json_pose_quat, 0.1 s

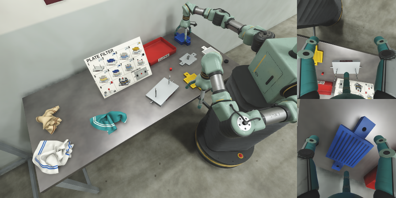R 392 -746 57, 0 0 -100, 84 54 0, 142, tips 0 -82 147, 71 41 147, -71 41 147. L 443 55 211, 0 0 -100, 22 98 0, 142, tips 0 82 147, 71 -41 147, -71 -41 147. Base. Camera 705 560 913, 3 -57 -82, -100 2 -5
{"right": {"position": [0.392, -0.746, 0.057], "rotation": [0.001, 0.480, 0.877, -0.002], "gripper": 0.142, "thumb": [0.000, -0.082, 0.147], "index": [0.071, 0.041, 0.147], "middle": [-0.071, 0.041, 0.147]}, "left": {"position": [0.443, 0.055, 0.211], "rotation": [0.002, -0.110, -0.994, -0.002], "gripper": 0.142, "thumb": [0.000, 0.082, 0.147], "index": [0.071, -0.041, 0.147], "middle": [-0.071, -0.041, 0.147]}, "base": [0.000, 0.000, 0.000]}

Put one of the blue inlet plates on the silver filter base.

{"right": {"position": [0.392, -0.747, 0.039], "rotation": [0.002, 0.480, 0.877, -0.001]}}
